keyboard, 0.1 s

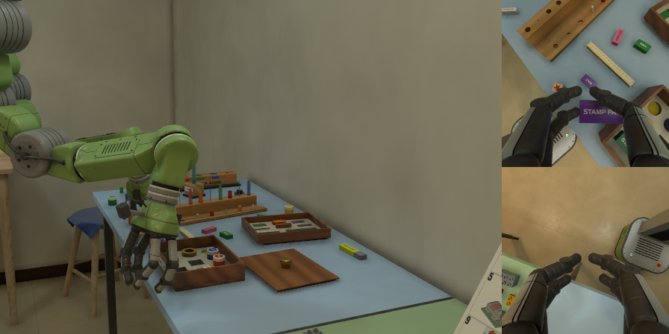R -202 444 1030, -24 94 -24, -71 0 70, 10, tips 18 -13 147, 18 13 147, -18 29 147, -18 -31 147. L -262 480 1539, 12 88 47, 95 3 -31, 10, tips 18 13 147, 18 -13 147, -18 -15 146, -18 70 145. Base. Camera 572, 0 21 98, 100 -1 0

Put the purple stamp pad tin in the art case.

L> d12 s24 e7 x1
